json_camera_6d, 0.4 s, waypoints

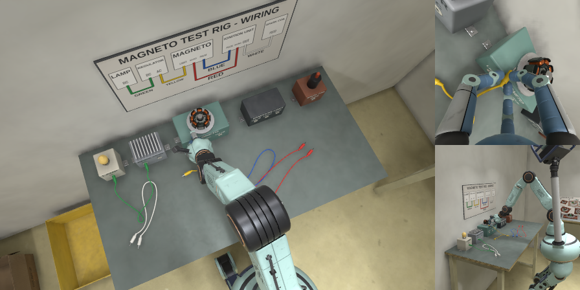R -88 -20 1134, -27 -40 88, 68 -73 -12, 13, tips 0 -15 146, 10 6 145, -14 9 147. Base. Camera 2003, 1 -32 -95
{"arm": {"position": [-0.088, -0.020, 1.134], "rotation": [-0.686, -0.561, -0.462, 0.676, -0.727, -0.121], "gripper": 0.013, "thumb": [0.000, -0.015, 0.146], "index": [0.010, 0.006, 0.145], "middle": [-0.014, 0.009, 0.147]}, "base": [0.000, 0.000, 0.000]}

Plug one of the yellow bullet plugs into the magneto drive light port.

{"arm": {"position": [-0.087, -0.017, 1.136], "rotation": [-0.687, -0.562, -0.461, 0.676, -0.727, -0.120], "gripper": 0.014, "thumb": [0.000, -0.016, 0.146], "index": [0.011, 0.007, 0.145], "middle": [-0.014, 0.009, 0.147]}, "base": [0.000, 0.000, 0.000]}
